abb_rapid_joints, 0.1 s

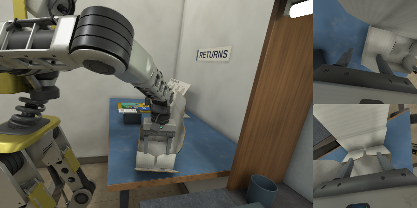R joints 98 24 -120 91 -82 60 -25, 463 -94 863, 2 6 -100, -100 4 -2, 69. L joints 100 32 -115 98 92 -69 63, 464 131 902, 8 1 -100, -4 -100 -2, 69. Torso joints 411. Base. Camera 390 -602 1174, 10 96 -25, 99 -8 10
T_ROB_R: MoveAbsJ [98.3,24.2,-119.9,91.5,-81.6,60.3,-24.6], vmax, fine, tool0;
T_ROB_R: g_MoveTo 69.4;
T_ROB_L: MoveAbsJ [100.5,31.6,-114.5,98.2,91.9,-68.9,62.9], vmax, fine, tool0;
T_ROB_L: g_MoveTo 69.4;
Set_torso [411.4];
Set_base [0.0,0.0,0.0];

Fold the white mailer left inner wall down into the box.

T_ROB_R: MoveAbsJ [97.2,23.8,-120.4,90.6,-81.9,59.7,-24.9], vmax, fine, tool0;
T_ROB_R: g_MoveTo 70.0;
T_ROB_L: MoveAbsJ [98.2,30.5,-117.4,101.7,80.2,-62.5,72.1], vmax, fine, tool0;
T_ROB_L: g_MoveTo 69.6;
Set_base [0.1,0.0,0.0];
